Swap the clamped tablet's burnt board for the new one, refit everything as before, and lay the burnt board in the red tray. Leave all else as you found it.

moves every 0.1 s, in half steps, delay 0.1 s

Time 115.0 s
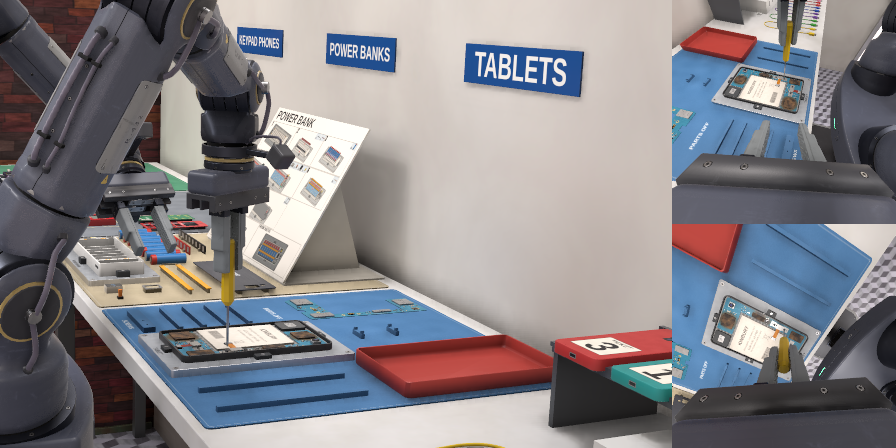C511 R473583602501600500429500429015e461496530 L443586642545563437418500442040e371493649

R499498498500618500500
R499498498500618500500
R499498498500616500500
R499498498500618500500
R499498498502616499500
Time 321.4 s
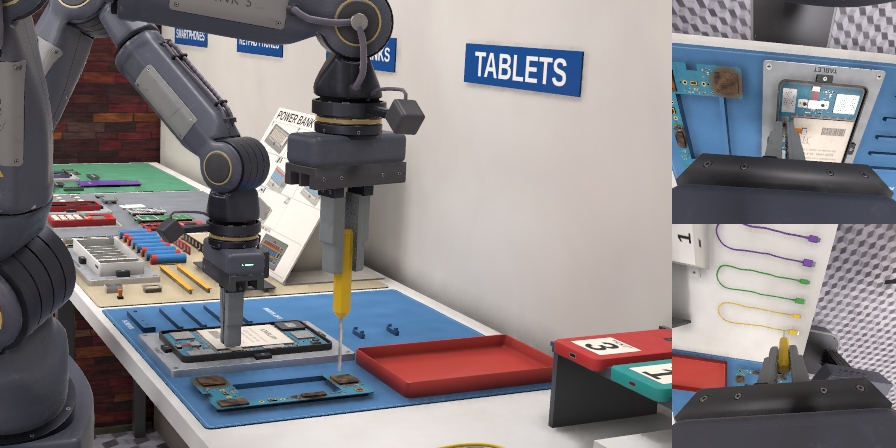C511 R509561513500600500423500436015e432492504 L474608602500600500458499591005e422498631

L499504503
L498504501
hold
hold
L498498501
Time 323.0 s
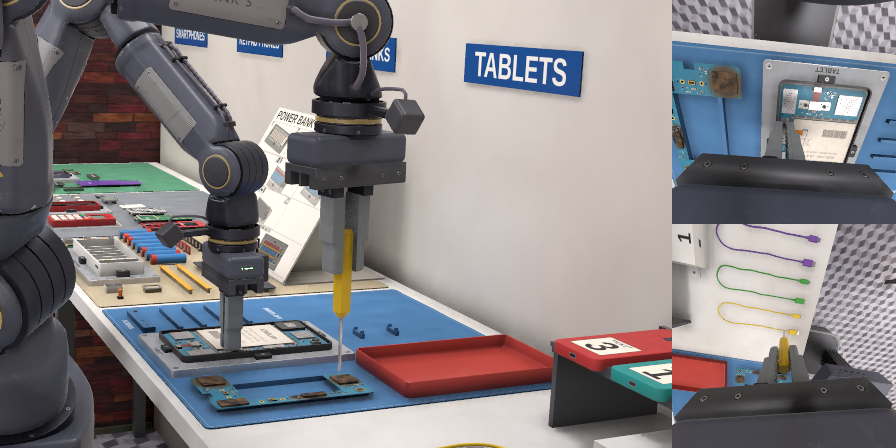C511 R509561513500600500423500436015e432492504 L474609602500600500457500590005e422498631

hold
hold
L498498501499500498510
L498498501499500498505
hold
hold
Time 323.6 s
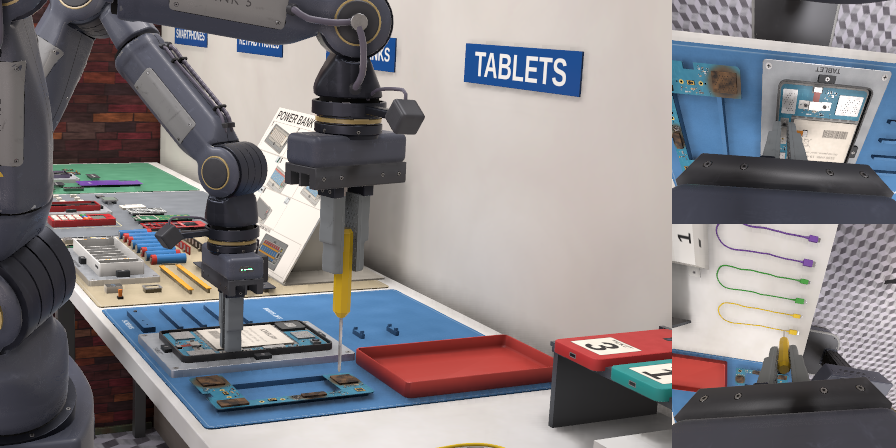C511 R509561513500600500423500436015e432492504 L474609602501600500457500590014e422498631

hold
hold
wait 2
L496490501
L497480503
L492482507
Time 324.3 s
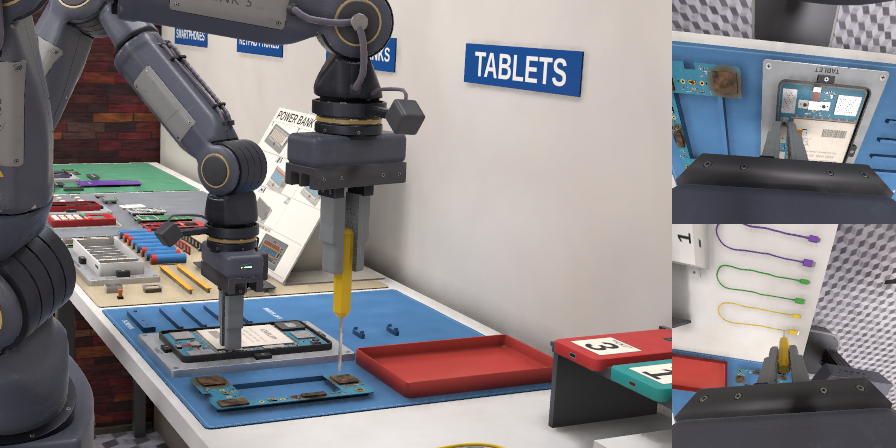C511 R509561513500600500423500436015e432492504 L474607602501600500457500590009e421498631

L485488516
L468494540
L451498563
L439500578
L434500582
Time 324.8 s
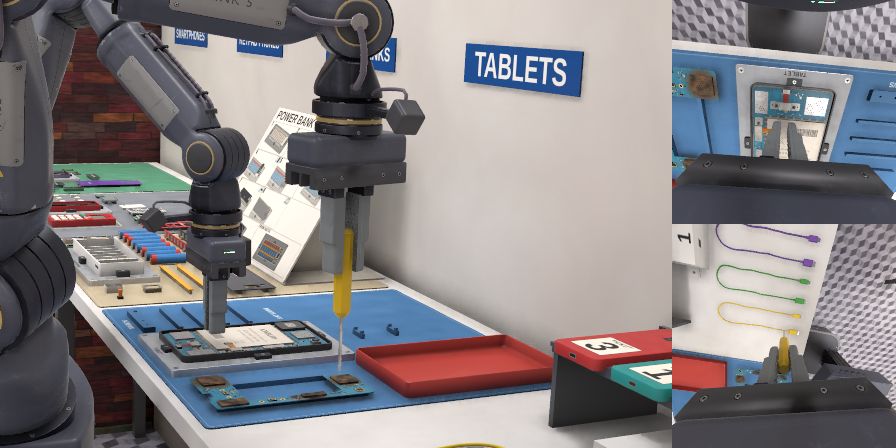C511 R509561513500600500423500436015e432492504 L464606615501600500457501590009e410494639

L434500582
L434498582
L436498581
L434500582501500502500
L434500582
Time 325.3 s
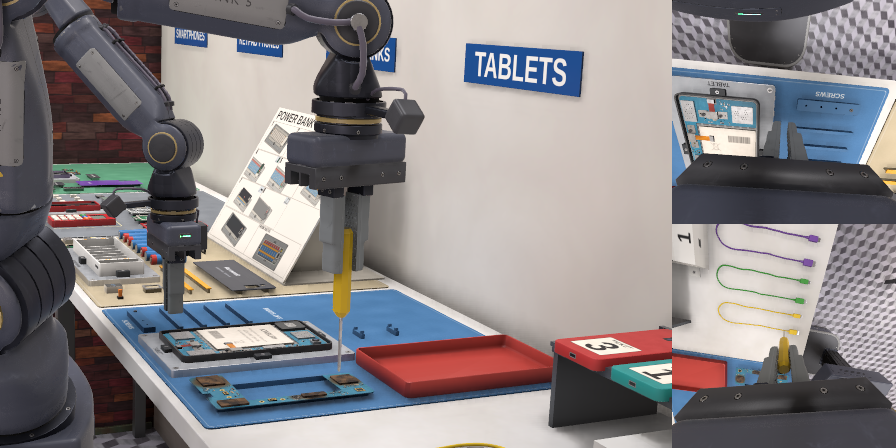C511 R509561513500600500423500436015e432492504 L447606637501600500457501590009e391492648

L435500579
L443504570
L455510557
L474518533
L490524512
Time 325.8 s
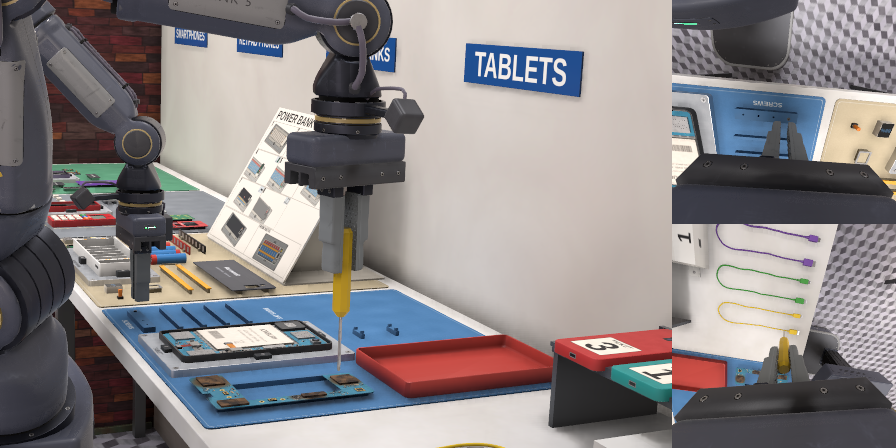C511 R509561514500600500423500436015e432492504 L434608654501600500457501590009e381492650

L496516501
hold
hold
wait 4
L500500500
hold
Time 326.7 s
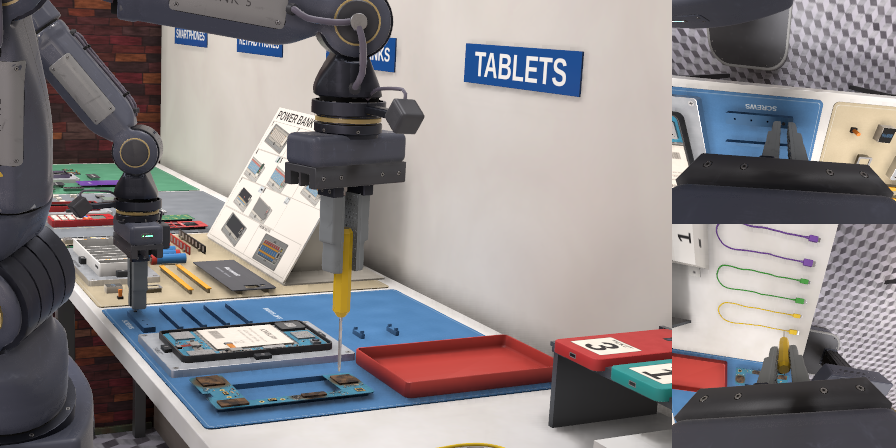C511 R509561514500600500423500436015e432492504 L434611654500600500457500590009e383492650

hold
hold
L499506498
L499510498
L499508498
